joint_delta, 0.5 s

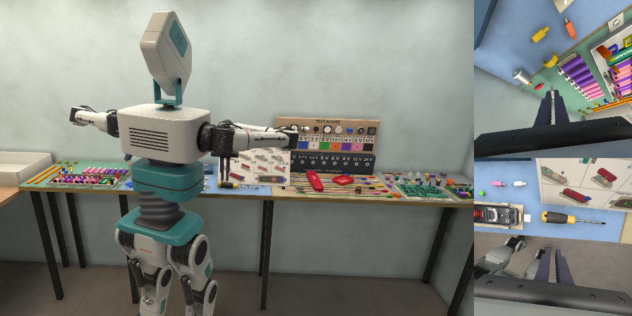R joints 81 41 -87 130 -97 92 -108, 321 -131 99, 0 0 -100, 28 -96 0, 12. L joints 85 80 -107 119 47 -93 -55, 381 522 74, 12 60 -79, -98 20 0, 8. Torso joints 383. Base. Camera -900 -672 712, 87 34 -35, 37 -93 2

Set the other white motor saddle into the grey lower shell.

R498500502501499502500500 L575335518455731302784498 B500500500
